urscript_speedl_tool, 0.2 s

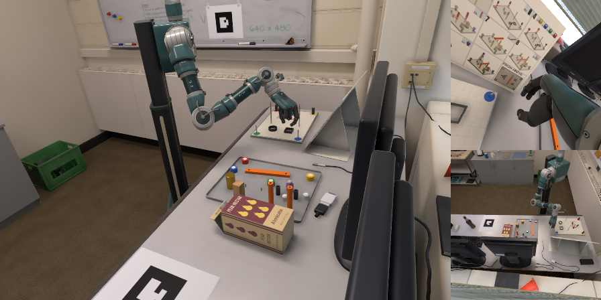R 223 554 1191, 1 100 -2, 75 -2 -66, 30, tips 15 24 124, 24 69 125, 6 69 126, -10 40 66, -21 39 59. Base. Camera 1420, -5 49 87, 99 10 0

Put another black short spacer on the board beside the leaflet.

speedl(in_tool([-0.203, 0.131, 0.025, 0.01, -0.03, 0.96]), a=5)
rq_move(176)
set_thumb([0.000, 0.000, 0.000])
set_index([0.000, 0.000, 0.000])
set_middle([0.000, 0.000, 0.000])
set_ring([0.000, 0.000, 0.000])
set_little([0.000, 0.000, 0.000])
set_base([0.000, 0.000, 0.00])
